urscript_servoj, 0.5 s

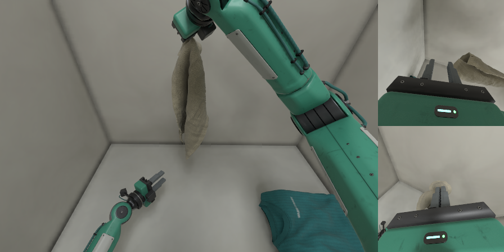R joints 91 12 -48 99 37 -102 19, 661 -4 1589, 86 17 -47, 40 -80 44, 3. L joints -6 15 -14 106 75 -23 37, 574 121 1038, 79 -60 -8, 15 7 99, 34. Torso joints 860. Base. Head 0 38. Camera 142 1 1664, 79 0 -62, 0 -100 0
servoj([1.5939, 0.2037, -0.8387, 1.7304, 0.6475, -1.7754, 0.3346]) # right
rq_move(249) # right
servoj([-0.1003, 0.2660, -0.2380, 1.8536, 1.3070, -0.4020, 0.6486]) # left
rq_move(176) # left
set_torso([0.860])
set_base([0.000, 0.000, 0.0000])
set_head([-0.0009, 0.6592])

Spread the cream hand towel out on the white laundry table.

servoj([1.6517, 0.1504, -0.8564, 1.6637, 0.6128, -1.8093, 0.3607]) # right
servoj([-0.1150, 0.2474, -0.2930, 1.8570, 1.1799, -0.2305, 0.4412]) # left
set_base([0.000, 0.000, 0.0001])
set_head([-0.0009, 0.6606])
